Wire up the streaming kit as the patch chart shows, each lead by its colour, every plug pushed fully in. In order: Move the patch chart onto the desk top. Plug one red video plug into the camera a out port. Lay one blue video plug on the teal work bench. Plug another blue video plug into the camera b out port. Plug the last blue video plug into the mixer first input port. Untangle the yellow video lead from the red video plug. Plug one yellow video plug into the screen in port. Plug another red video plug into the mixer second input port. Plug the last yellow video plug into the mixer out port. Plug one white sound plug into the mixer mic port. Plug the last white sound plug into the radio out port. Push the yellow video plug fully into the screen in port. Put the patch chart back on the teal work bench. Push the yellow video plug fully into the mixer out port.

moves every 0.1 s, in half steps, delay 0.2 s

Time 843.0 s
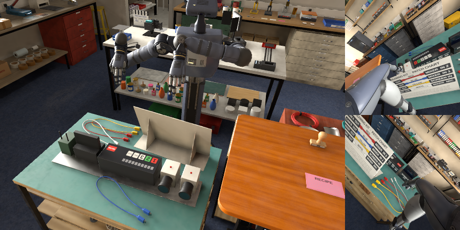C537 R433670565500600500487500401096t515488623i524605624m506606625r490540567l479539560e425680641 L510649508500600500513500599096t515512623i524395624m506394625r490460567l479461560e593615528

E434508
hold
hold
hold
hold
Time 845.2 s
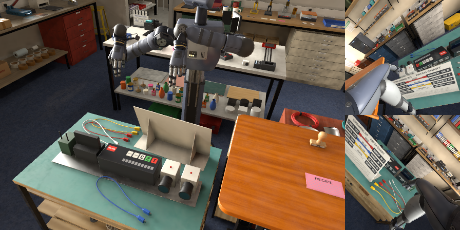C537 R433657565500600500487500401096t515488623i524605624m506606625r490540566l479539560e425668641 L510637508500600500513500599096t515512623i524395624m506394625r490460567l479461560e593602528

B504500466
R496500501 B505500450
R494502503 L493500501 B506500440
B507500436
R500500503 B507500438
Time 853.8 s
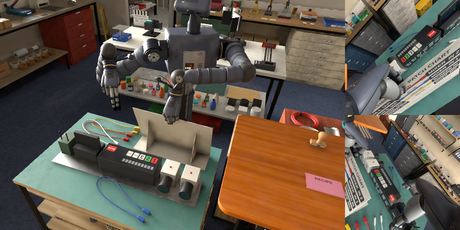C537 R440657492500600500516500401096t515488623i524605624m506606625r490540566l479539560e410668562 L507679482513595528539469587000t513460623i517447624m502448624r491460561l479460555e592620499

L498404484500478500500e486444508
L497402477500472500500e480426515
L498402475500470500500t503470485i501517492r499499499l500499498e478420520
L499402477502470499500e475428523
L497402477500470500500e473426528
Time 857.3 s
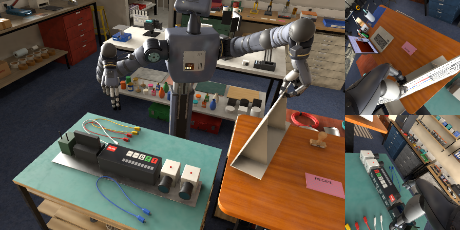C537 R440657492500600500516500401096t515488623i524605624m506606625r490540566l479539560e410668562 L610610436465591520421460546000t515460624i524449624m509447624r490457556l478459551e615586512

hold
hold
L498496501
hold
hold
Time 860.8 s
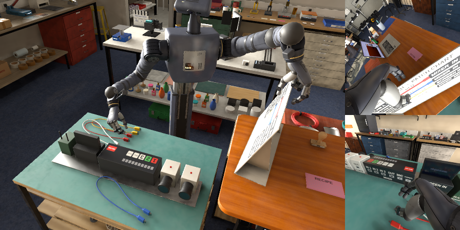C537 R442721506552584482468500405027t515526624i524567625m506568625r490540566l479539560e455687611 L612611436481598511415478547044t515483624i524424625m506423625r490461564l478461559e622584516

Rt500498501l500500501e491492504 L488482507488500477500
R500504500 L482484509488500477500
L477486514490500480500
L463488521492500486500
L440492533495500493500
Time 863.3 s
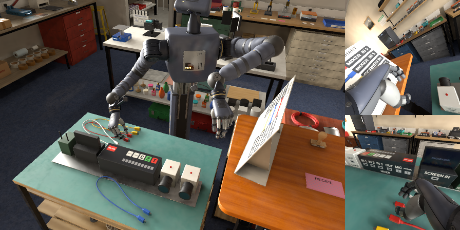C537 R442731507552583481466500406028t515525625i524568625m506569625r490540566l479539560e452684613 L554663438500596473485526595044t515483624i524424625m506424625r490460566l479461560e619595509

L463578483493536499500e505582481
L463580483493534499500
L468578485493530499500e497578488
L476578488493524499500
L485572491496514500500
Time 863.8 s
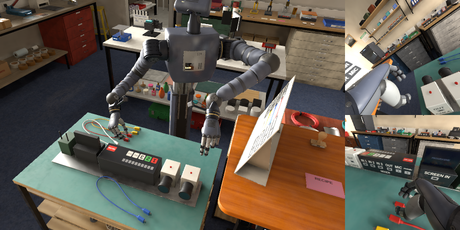C537 R442730507552583481466500406028t515525625i524568625m506569625r490540566l479539560e452684613 L544683434493595470515531594044t515482624i524424625m506424625r490460566l479461560e618613504

L496556495498506501500
L499538498
L500518500
L500504500
hold
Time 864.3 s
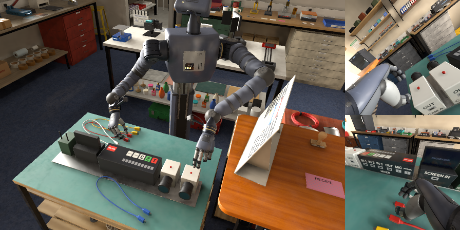C537 R442730507552583482466500406028t515525625i524568625m506569625r490540566l479539560e452684613 L539702432489594468529534589044t515483624i524424625m506424625r490460566l479461560e616629502

hold
R500516500501502502500
R500530500502502504500e496494500
R500534500e481486501
R500530500e485492500
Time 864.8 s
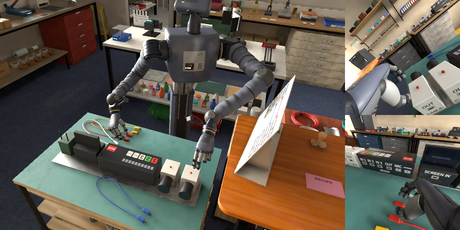C537 R442732507552584481466500406028t515525625i524568625m506569625r490540566l479539560e452684613 L539703432489594468529534589044t515482624i524424625m506424625r490460566l479461560e616630502

R500518500
hold
hold
Rt500505500i500497501m500497501 L502522499t500496500i500503500m500504500
Rt500506500i500496501m500496501 L502542499t500488500i500511500m500512500e494528500
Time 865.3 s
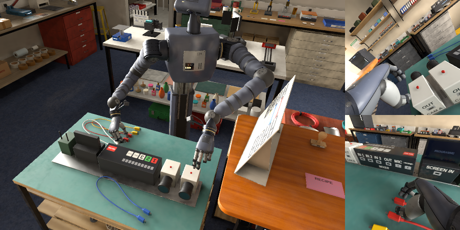C537 R442738507551584482465500406028t515525625i524568625m506568625r490540566l479539560e450683613 L539703432489594468529534589044t515482624i524424625m506424625r490460566l479461560e616630502

Rt500506500i500495500 L502544499i500511500m500512500e491528499
Rt500505500i500493500m500494500 L502534499t500490500i500510500m500507500
Rt500505500i500493500m500494500 L501526502t500495499i499502500m500503499l500500499
Rt500505500i500494500m500494500 L501518502t500500501i500502500m500502500l500501500
Rt500505500i500493500m500494500 L502516499t500498499i499502499m500503499l500500499
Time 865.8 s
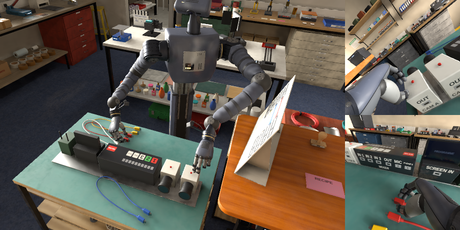C537 R442738507551584481465500406016t515532625i524561626m506563626r490540566l479539560e450683613 L540712432489594468529534589020t515470624i524436625m506435625r490460566l479461560e615636503

Rt500500499i500498499m500494499 L502518499t501490497i499507498m500507498r500499498l500500498
Rt500503499i500497499m500498499l500500499 L501520497t502480492i498512496m500511495r500500497l501500497
Rt501514495i498493497m500495497r500500499l500500498 Lt502482493i499511497m500510496l501500497
Rt502524491i498489496m499493496r500500497l501500497 L499506498t501490496r500500497
R500496500t503530488i497486495m499490495 Lt499516506i501494503m500492504r500500502l500500502
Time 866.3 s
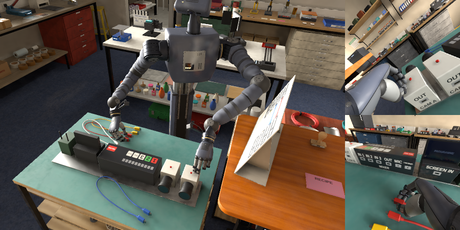C537 R442738507551584482465500406009t515533625i524557626m506557625r490540566l478539560e450683613 L540715432489594468529534589000t516454619i522444623m506445622r490460563l479461557e615639503

R501478502i497486494m499489494r500500497l501501497
R502456499499502498500t504527489r500500497 Lt499516506r500500502
R512446493503506492500m499488494l500500498 Lt498517505r500500502l500500502
R525446488507510486500t503520493i498489496m499491496r500500497l500500498 Lt498518505l500500501
R541462479510516477500t503520492r500500497l500500498 Lt498520505
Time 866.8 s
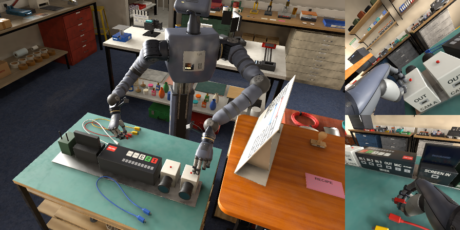C537 R442733508551584481465500406006t515536624i524557626m506558625r490540562l479540556e449682614 L539714432489594467529535589004t516457620i523439625m506438625r491460565l479461559e614639503

R558482472512524467500t503519493m500492496l500501498 Lt498522505
R567492468517526463500r500501497l500501498e512522478 Lt498523505
R569494468516526461500l500501498e505518476 Lt498524505
R569494468516528461500e505518476 Lt498525504
R571494467519528462500r499501499l500501499e514524475 Lt497525504
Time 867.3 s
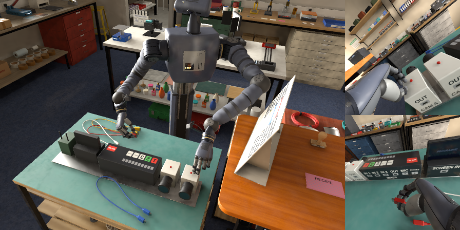C537 R457724501569569479450524417007t515536624i525557626m506558625r491541558l479541553e451686611 L539713432489594467529535589009t516462623i523438626m506438625r491460566l479461560e614638503

R573494466519528462500e506522472 Lt497526503
R576496464519528462500r499501499e499520472 Lt497526503
R578496464520528464500r500502499e506522467 Lt497527503
R578494464522528463500e507522465 Lt497527503
R581494465521528461500e519528462 Lt497528502
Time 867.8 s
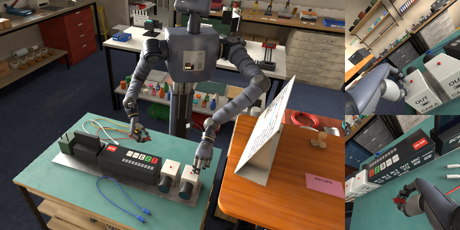C537 R478722491583545467445556438007t515536624i525557626m506558625r490542556l478542551e453691604 L539713431488594467529535589012t516465624i523438626m506438625r491460566l479461560e614638503

R584494463522528463500t504521492i497488495m499491496e525530460
R585494461522528463500t504519493i497489496e522528454 Lt498527502
R587494460522528465500t504521492i497488495e521526450 Lt498527502
R590494461522528465500t504519493i497489496e526526448
R592492460522528465500t504521492i497488495m500491496e535524447
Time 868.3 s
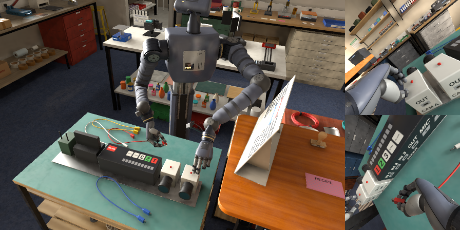C537 R498719481585525453455581463007t515536624i524557626m506558625r490543556l478542551e458699593 L539712431488594467529535589015t515468624i523438626m506438625r491460566l479461560e614638503

R594492460522530465500t504519493e541522447 L504522505
R596492461522530465500t504521492e552522446
R594494461521528466500t504523491i497486495m500490496e582520458
R590494461519528468500t504526489i497485494m499489495e591512465
R571502462515522474500t504523491i497486495m499490496e558506463 Lt497526501
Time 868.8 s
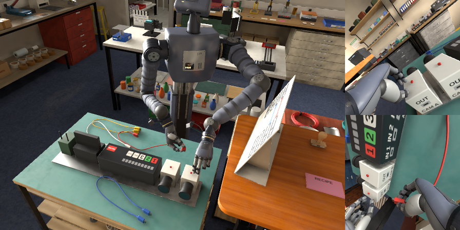C537 R526716469573508432483598493007t515536624i524557626m506558625r490543556l478542551e469705578 L539712431489594467529535589016t515469624i523438626m506438625r491460566l479461560e614638503

R545514467512514482500t504526489i497485493m499489494e523504467
R522526469508508488500t505527488m499488494e508502473
R508532471504506494500t503524490i498486494e507500480
R499540470t502520493i498489496m499491496 Lt497525502
R494544470m500491496
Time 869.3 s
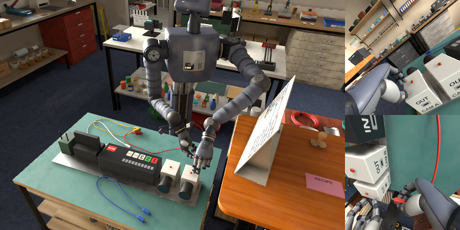C537 R540719459563503422501600505006t515536624i523557626m506558625r490543556l478542551e483707569 L539712431489594467529535589017t515470624i523438626m506438625r491460566l479461560e614638503

R492542471 Lt497524502
R492538475 Lt497523502
R494522485 Lt497522502
hold
Lt498521502
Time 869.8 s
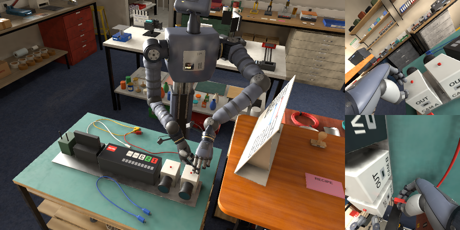C537 R538730452562503422502600505007t514536624i523557626m506558625r490543556l478542551e482708563 L539712431488594467529535589018t515470624i523438626m506438625r491460566l479461560e614637503

Lt498521502
R501502497 Lt498520502
hold
R501502493503502501500t503524491i498487495m500489495
R499504487508504503500t503525490i498486495 Lt498519503
R498504486508504503500
Rm498488495 Lt498518503
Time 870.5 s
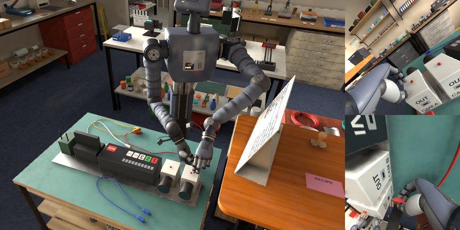C537 R538730451561505421501600507006t514536624i524556626m507558625r490543556l478542551e483708563 L539712432489594467529535589017t515470624i523438626m506438625r491460566l479461560e614637503

hold
R499502498
Lt499519501
hold
hold
R501504493
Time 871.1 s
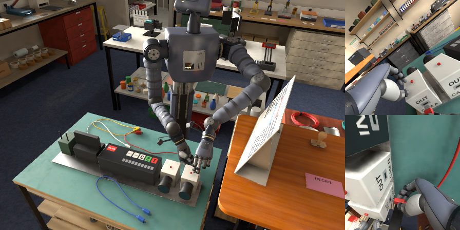C537 R537730450560507420500600509006t514536624i525556626m506558626r490543556l478542551e484708561 L539712432489594467529535589016t515468625i523438626m506438625r491460566l479461560e615637503

Lt498518502
hold
R501502497
hold
Lt499517502
R498500496502498495500
R498498494503498492500
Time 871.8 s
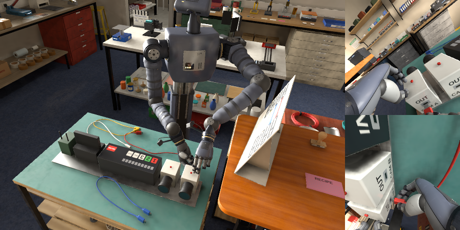C537 R537731450560507420500600509006t514536624i525556626m506558626r490543556l478542551e484707560 L539712432489594467529535589016t515469624i523438626m506438625r491460566l479461560e615637503

R497500493502498495500
R496502491
R495502489
R497500488e491500489 Lt498517502
R497500488t504527489i496486494m500487494
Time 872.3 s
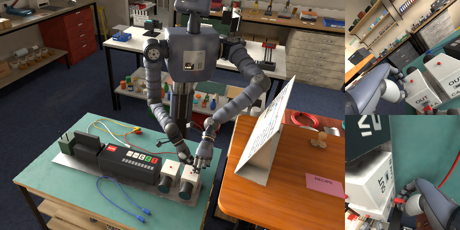C537 R537730449562506421504599511006t514536624i525556626m506558626r490543556l478542551e483707559 L539713432489594467529535589016t515468624i523438626m506438625r491460566l479461560e615637503

Rt505530486i496484493m500485492
Rt506533484i495483492m500484491 Lt498517503
Rt506534483i495482492m499483491
hold
hold
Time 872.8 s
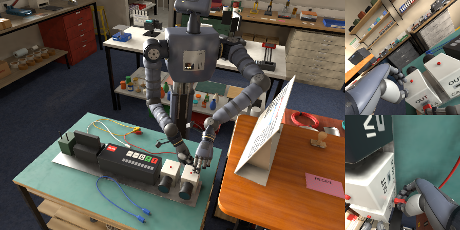C537 R536730448562506422504599511006t513536624i525555626m507558625r490543556l478542551e481708558 L539713432489594467529535589015t515468624i523438626m506438625r491460566l479461560e615638503

Lt499517502
R501500493501502497500
R501500491500504496500
R501498487500504494500
R499498483t508534484m495482491
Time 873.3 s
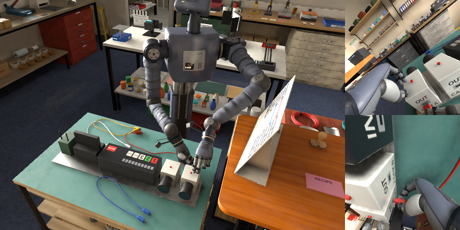C537 R536730448561506421505599511005t512536624i521556626m510558625r490543556l478542551e482708558 L539713432489594467529535589015t515468624i523438626m506438625r491460566l479461560e615638503

R496496480
R495496478
R496496476500502500500
R496494474
R497494471
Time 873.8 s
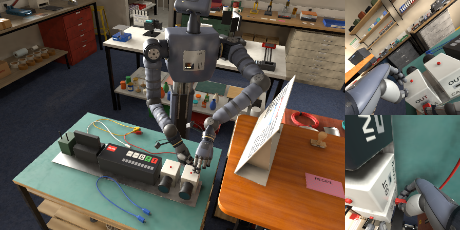C537 R536730447561505421507599512005t511537624i521556626m507558625r490543556l478542551e482707557 L539713432489594467529535589015t515468624i523438626m506438625r491460566l479461560e615638503

R497496471t508533484m498483492
R494494470
R495494467 Lt499518503
R495494466
hold
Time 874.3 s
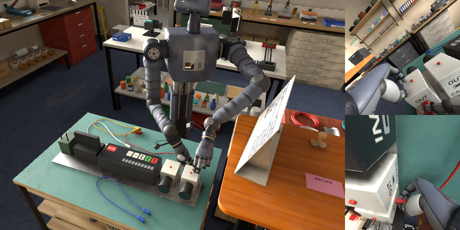C537 R535730446561506421507599513005t509537623i520556626m504559626r490543556l478542551e482707555 L539713432489594467529535589014t515467624i523438626m506438625r491460566l479461560e614638503

R500506494500500500500 L501506491
Lt499519502
L500510496500500500500
Lt498512501
Lt498510501
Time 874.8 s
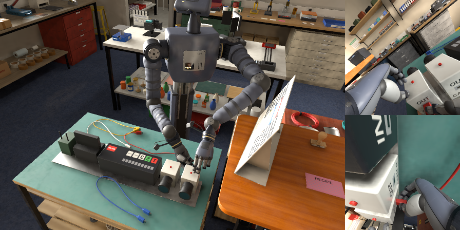C537 R535730445561506421507599513005t508537623i520556626m503558626r490543556l478542551e481707556 L539712431489594467529535589021t516474626i523438626m506438625r491460566l479461560e614637503

Lt498509501
Rt509530487m502484492 Lt498508501
Rt504514495i500492497m501493497 Lt499507501
Rt500499500i500501500m499500500 Lt499506501
Rt500498500i500502500m498502500 Lt499506501
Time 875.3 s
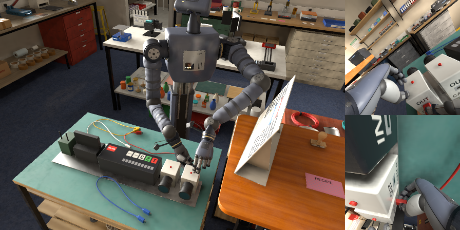C537 R535730446561506421507599513005t508537623i521556626m505558626r490543556l478542551e481707556 L539712431488594467529535589021t515473625i523438626m506438625r491460566l479461560e615637503

Rt500498500i499503500m499503500 Lt499505501
R501502493t501497500i499504500m499504500 Lt499504500
Rt504491500i500512500m500509500r500499502l500499501 Lt499503500
Rt506491501i502514500m502507500r500498506l501498505 Lt499503500
Rt506494500i503513499r500498504l500499503 Lt499502500
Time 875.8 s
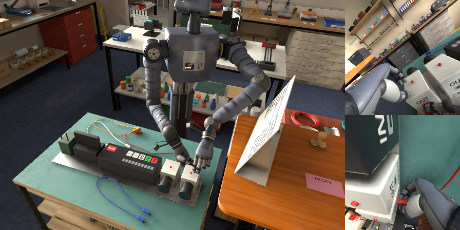C537 R535731445561506421507599513013t507533624i520559626m503562626r490543556l478542551e481707555 L539712432488594467529535589020t515473625i523438626m506438625r491460566l479461560e615637503

Rt504498500i504506499r500497504l501499506 Lt499501500
Rm503504499r500498504l500499504
Rt501500500i503500500 Lt499500501
Ri502499501m502505500
R488504507t501500501i502497501m502506501r500500502l501500501 L500498496t499500501
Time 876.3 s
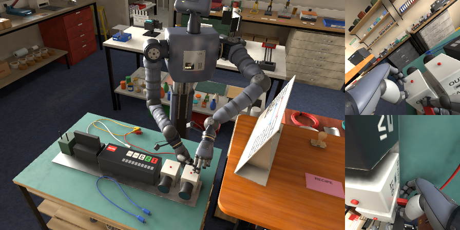C537 R535730445561506421508599513029t514525624i523572625m505566625r490539562l479540557e482707555 L539712432488594467529535589019t515472624i523438626m506438625r491460566l479461560e615637503

R477502522 L500482496t499500500
R474494537i500496500m501505501r500501501 L498462496
R477484544i499498500m500505501r500501501 L498448501t500498499e508458499
R487460548500500500500i498499500 L499450503t501498499e503458497
R497436551m499498500e491500536 L501460502
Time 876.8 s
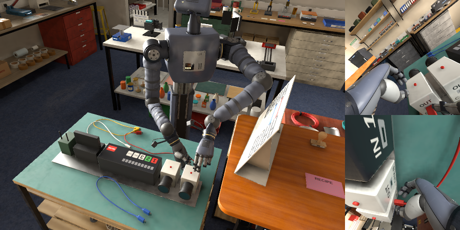C537 R531729450561506421507599513030t515525625i525569625m508570625r490540565l479539559e479708560 L539707431489594467529535589017t514470625i523438626m506438625r491460566l479461560e616634503

R495418545m499497500 L502478499
R488404533 L501490497
R478406515497498503500
R471412497497494508500m500499500e477500455
R467438483492486518500e457498438
